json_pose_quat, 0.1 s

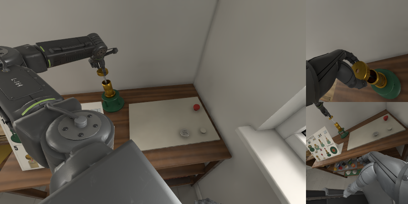R 204 -28 1015, -79 44 -42, 60 70 -39, 81, tips 13 -10 103, 18 89 104, 3 89 105, -11 90 102, -24 88 86. L 276 709 1094, -1 -1 -100, -6 -100 1, 52, tips 12 -5 104, 20 -70 105, 5 -71 105, -9 -36 47, -18 -35 43. Base. Head 50 47. Camera 102 64 1501, 43 52 -73, 77 -64 0
{"right": {"position": [0.204, -0.028, 1.015], "rotation": [0.536, -0.387, -0.750, -0.020], "gripper": 0.081, "thumb": [0.013, -0.010, 0.103], "index": [0.018, 0.089, 0.104], "middle": [0.003, 0.089, 0.105], "ring": [-0.011, 0.090, 0.102], "little": [-0.024, 0.088, 0.086]}, "left": {"position": [0.276, 0.709, 1.094], "rotation": [0.004, 0.999, -0.032, -0.003], "gripper": 0.052, "thumb": [0.012, -0.005, 0.104], "index": [0.020, -0.070, 0.105], "middle": [0.005, -0.071, 0.105], "ring": [-0.009, -0.036, 0.047], "little": [-0.018, -0.035, 0.043]}, "base": [0.000, 0.000, 0.000], "head": [0.880, 0.823]}

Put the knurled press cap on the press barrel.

{"left": {"position": [0.277, 0.709, 1.090], "gripper": 0.037, "thumb": [0.013, -0.030, 0.101], "index": [0.019, -0.058, 0.104], "middle": [0.005, -0.058, 0.103]}, "head": [0.878, 0.823]}
